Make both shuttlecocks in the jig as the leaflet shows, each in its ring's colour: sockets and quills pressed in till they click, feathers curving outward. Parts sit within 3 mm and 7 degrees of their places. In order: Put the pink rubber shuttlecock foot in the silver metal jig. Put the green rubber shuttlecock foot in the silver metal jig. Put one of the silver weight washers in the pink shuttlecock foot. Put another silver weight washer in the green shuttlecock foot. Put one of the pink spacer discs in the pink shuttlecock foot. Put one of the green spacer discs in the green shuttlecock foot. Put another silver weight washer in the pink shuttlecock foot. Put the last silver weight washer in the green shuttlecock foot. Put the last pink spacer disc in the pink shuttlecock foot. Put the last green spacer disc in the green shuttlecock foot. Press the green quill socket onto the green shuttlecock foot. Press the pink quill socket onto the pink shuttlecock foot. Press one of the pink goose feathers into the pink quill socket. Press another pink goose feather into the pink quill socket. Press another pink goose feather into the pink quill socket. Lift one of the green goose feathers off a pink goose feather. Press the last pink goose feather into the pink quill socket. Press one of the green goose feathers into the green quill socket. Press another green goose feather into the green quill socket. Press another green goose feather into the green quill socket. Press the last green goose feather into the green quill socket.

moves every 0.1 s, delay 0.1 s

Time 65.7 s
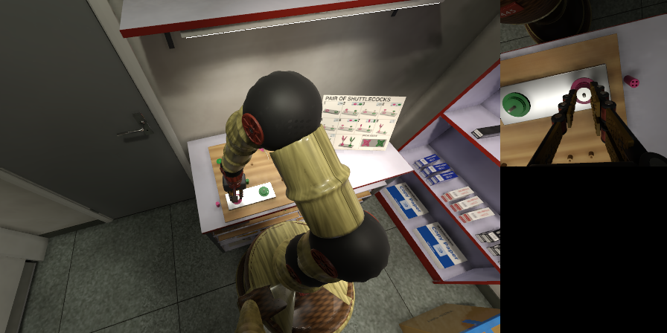C559 R484711336500600500401500488024e511547299

hold
R501500500
R501498500
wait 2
R501499499
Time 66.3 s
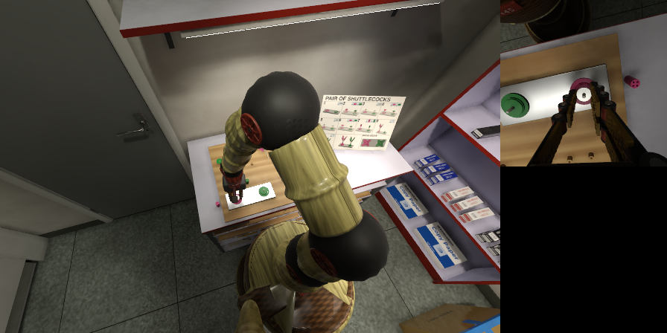C559 R483711336500600500401500488024e511548299

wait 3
R502499499500500500510
hold
hold
R501499500
hold
hold
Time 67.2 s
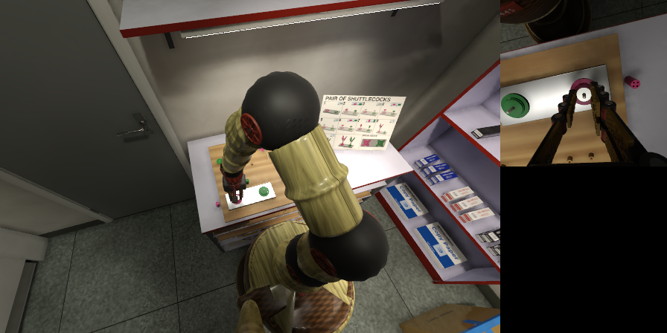C559 R484711336500600500401500488027e511548300

hold
hold
R501496499
R501491499
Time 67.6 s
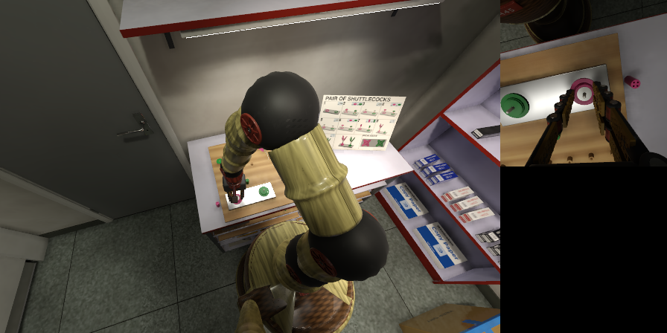C559 R484711336500600500401500488034e511548299

R502485503
R503481511
R506482525
R510487540
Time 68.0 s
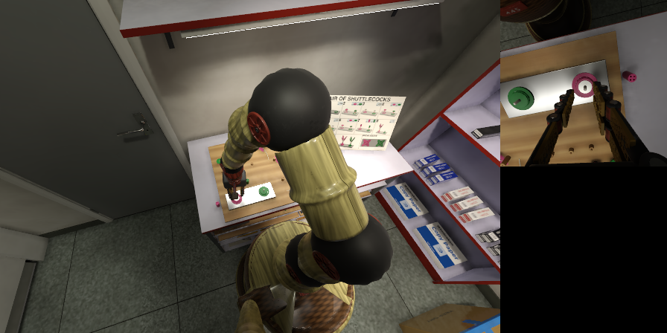C559 R484705341500600500401500488034e514545298

R512493552
R513497558
R513498558
R513498554
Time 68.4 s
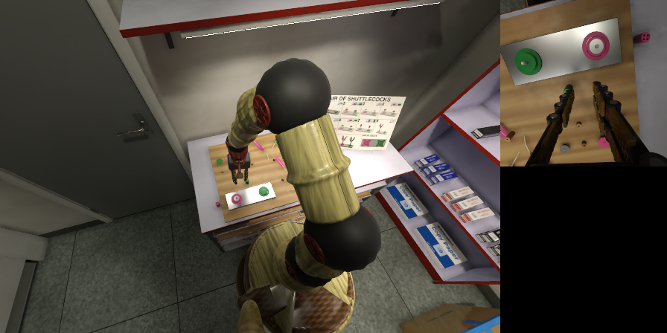C559 R489703363500600499401499488034e516548309

R512497550
R512497550
R512498553
R513499556
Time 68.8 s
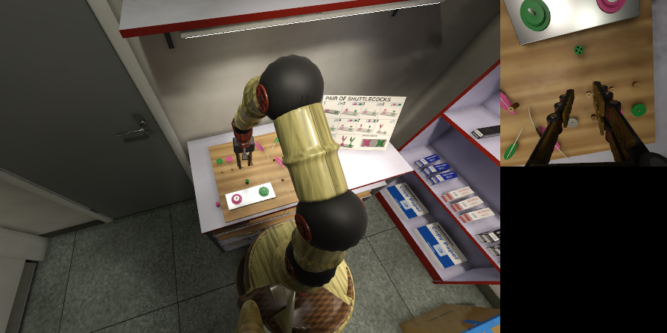C559 R494703384500600499401500488034e517554320

R512502551
R510507542
R507511528
R504512515
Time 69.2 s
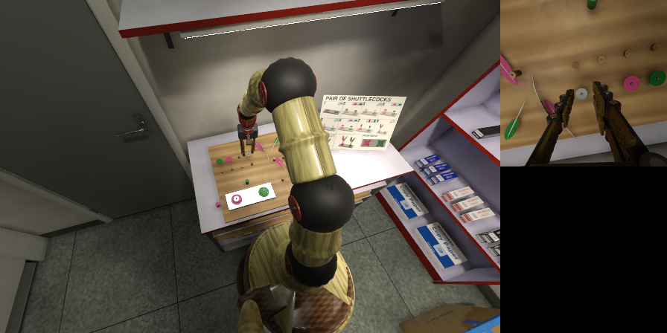C559 R497706401500600499401500488034e518561331

R502511505
R501508501
R501504500
R500501499
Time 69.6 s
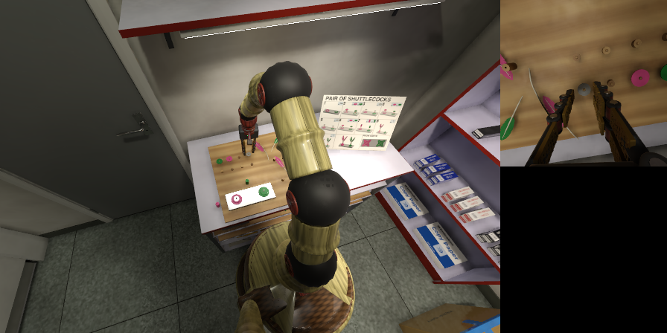C559 R498710403500600500401500488034e518564334

hold
hold
hold
R501502500
R501505500
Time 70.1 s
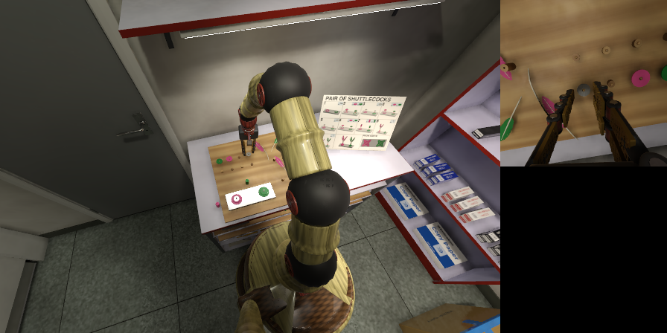C559 R498710403500600500401500488034e518564334

R501509499
R500510499
R501509499
R501504499500500500484
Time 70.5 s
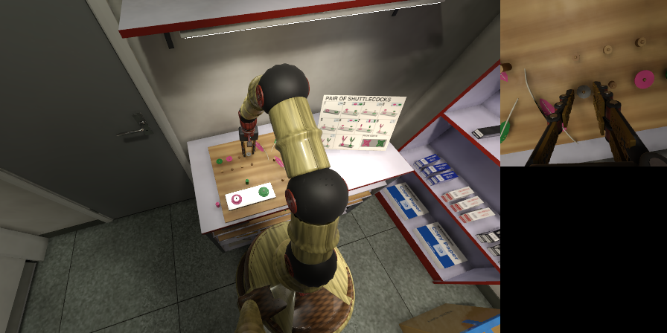C559 R498714403500600500401500488034e517567336

R501500499
hold
hold
hold
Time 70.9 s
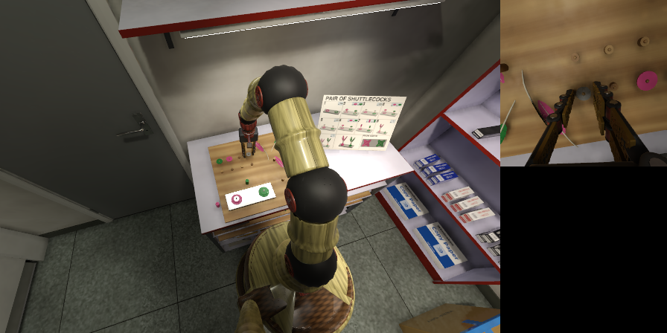C559 R498715403500600500401500488031e517567336

hold
hold
hold
hold
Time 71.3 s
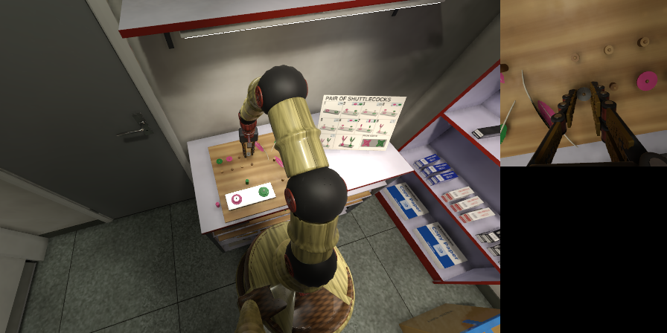C559 R498715403500600500401500488024e517567336

R501499499500500500492
R501498499
R501495499
R501492499
R501489498
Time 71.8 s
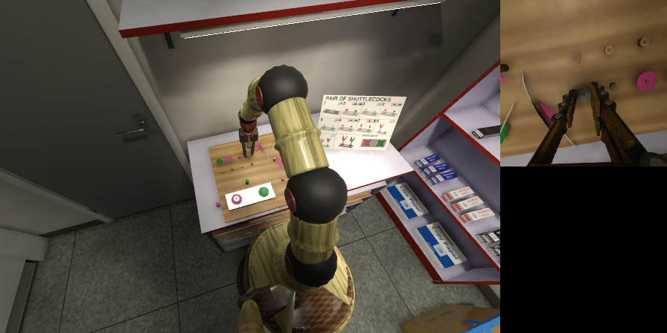C559 R498714403500600500401500488024e517567335

R502489495
R506487483
R511485468
R516485452
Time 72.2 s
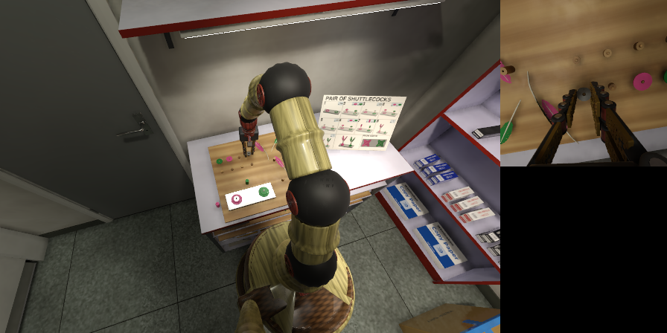C559 R499710399500600500401500488024e519561329

R520488442
R520491440
R519493443
R519493444
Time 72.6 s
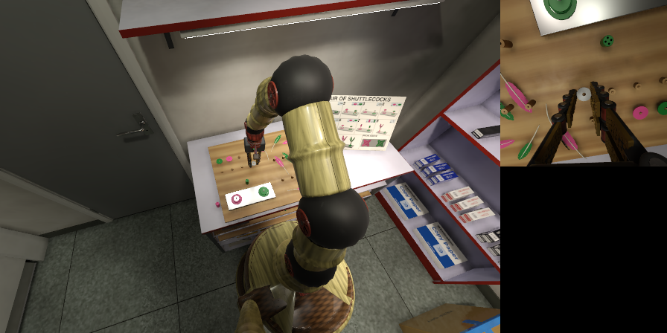C559 R506706377500600501401500488024e523551315

R519493443
R518494445
R517497449
R514502460499500500500
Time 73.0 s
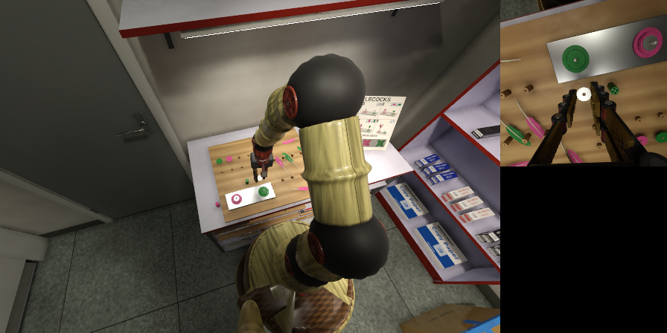C559 R513704355500600501401500488024e528544302

R509505473
R505507487
R502505496
R501502500
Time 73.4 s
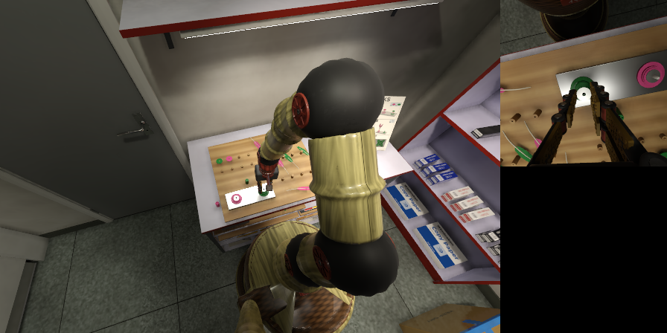C559 R516707345500600500401500488024e528544300

hold
hold
hold
hold
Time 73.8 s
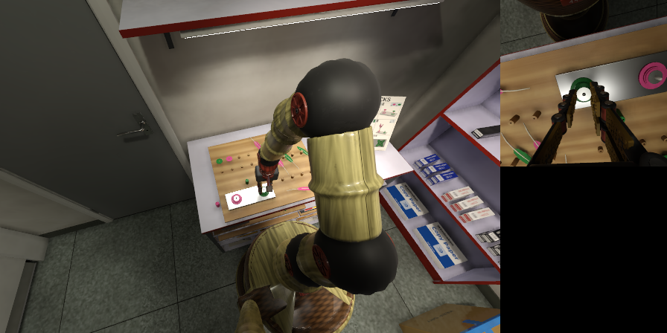C559 R516707345500600500401500488024e528544300

R501500500
R501501501
R501501501
R501501500
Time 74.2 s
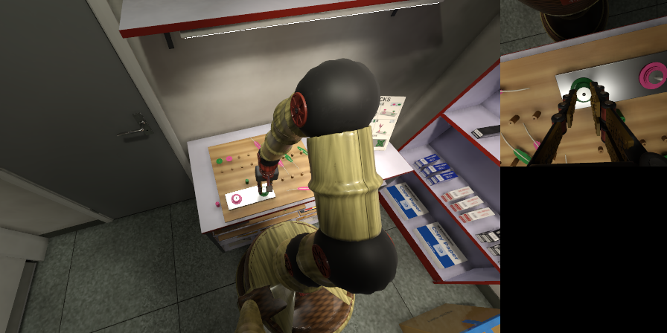C559 R516708346500600500401500488024e528545301

R501501500
R501501500
R501502500
R501502499
